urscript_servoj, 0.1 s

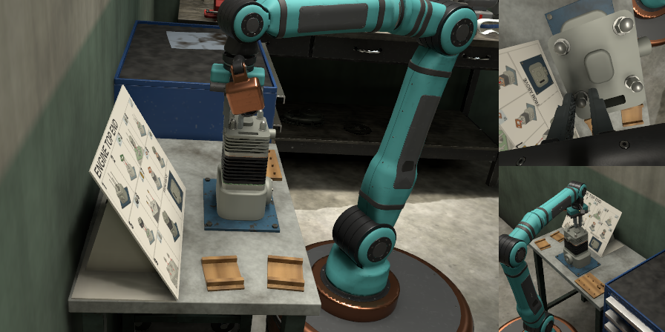R joints -18 -16 107 0 88 -63, 474 130 230, 1 0 -100, -99 16 -1, 19. Camera 665 1305 728, -17 -88 -45, -98 15 9
servoj([-0.3069, -0.2760, 1.8743, -0.0037, 1.5367, -1.0998])
rq_move(211)

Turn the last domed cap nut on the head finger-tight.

servoj([-0.3060, -0.2756, 1.8743, -0.0001, 1.5374, -1.6754])
